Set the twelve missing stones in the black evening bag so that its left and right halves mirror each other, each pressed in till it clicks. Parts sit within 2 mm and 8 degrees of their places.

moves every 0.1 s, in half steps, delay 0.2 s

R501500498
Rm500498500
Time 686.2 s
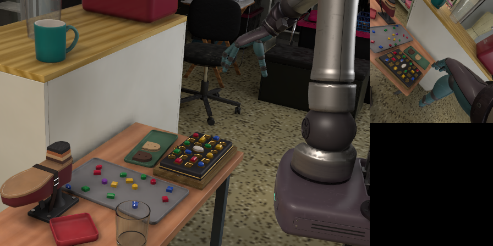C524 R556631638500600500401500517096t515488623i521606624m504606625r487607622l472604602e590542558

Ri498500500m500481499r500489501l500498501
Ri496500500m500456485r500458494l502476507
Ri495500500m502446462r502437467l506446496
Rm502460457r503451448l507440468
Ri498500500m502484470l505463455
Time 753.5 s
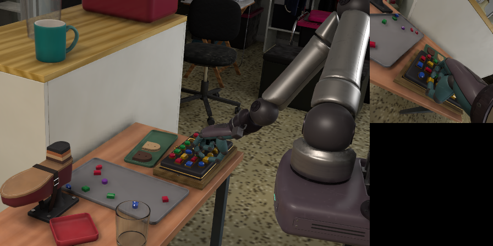C524 R532689603485599507411483542006t517531607i518560608m507545563r490542556l478542551e616571597

Rm500498507r500499504
Ri500501500m500498507r500497504l501498506
R500494500499500497500m499500506r500499505
R498486499497500492500m499501504r500499504l500500503
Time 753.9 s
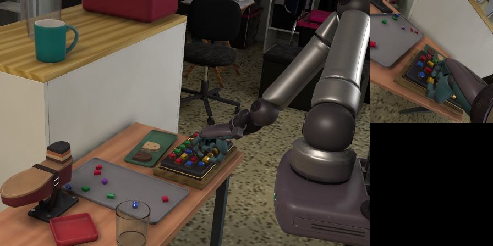C524 R532689603485599507411483542009t517530607i517565608m507543568r490541559l478541554e616571597

R489482504492500483500m500501503r500501503l500500502
R476488511489500476500r500500502l500500502
R470496513489500476500r500500502
R476506509
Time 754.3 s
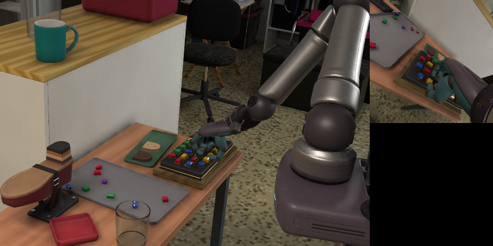C524 R531687604491600504410490543009t518530607i518564608m506543573r490540564l479540558e612566594

R493516501
R508526497
R513528495
Rt500498502
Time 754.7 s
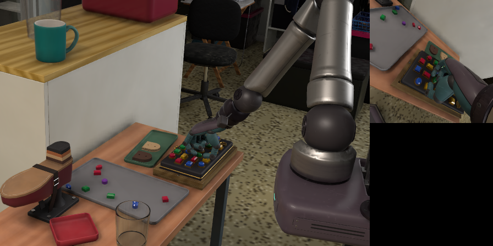C524 R528688605500600500410500543008t518531605i518564608m506544574r490540566l479540559e599561591

hold
Rt500494505
Rt499493506
Rt499492507
R501512498t499492508
R497502501t499491509
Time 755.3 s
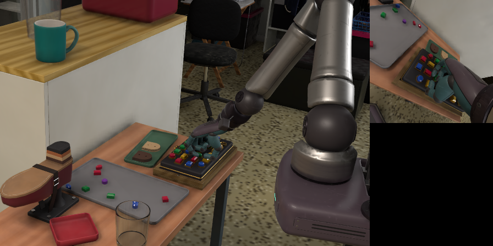C524 R529689605500600500410500543005t518534601i518564607m506544574r490540566l479540559e599562592

R490494498t499490509
R483488495t499490508
R460486481499504502500t499491506
R427484462500508500500t500493504
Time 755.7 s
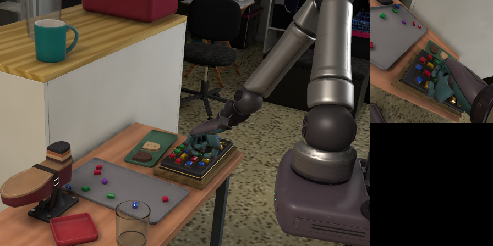C524 R528688605500600500410500543008t518531605i518564608m506544574r490540566l479540559e598560591

R395488446502510501500t501497502
R377492441502512501500t501505497e363486450
R375498440502512501500t501507495e366496447
R377502441500512500500
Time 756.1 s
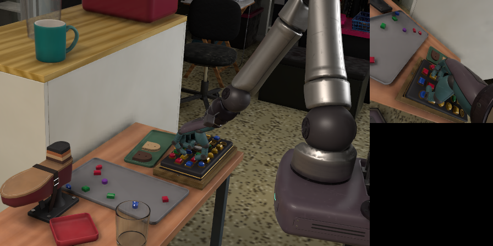C524 R517686600500600500411500546017t516522611i518564608m506544574r490540566l479540559e585557586

R378506439500512500500t500503498
R376510438500512500500
R377512437502512501500
R377514437502512501500e395528420
